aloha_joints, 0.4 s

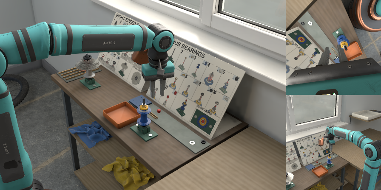R joints 8 -5 105 0 80 -79, 595 -77 201, 0 1 -100, -95 32 0, 26. Camera -57 -912 873, 48 69 -54, 82 -58 0
[0.145, -0.093, 1.837, 0.005, 1.396, -1.386, 0.24]

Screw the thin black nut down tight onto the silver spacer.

[0.264, 0.056, 1.782, 0.001, 1.299, -1.753, 0.24]
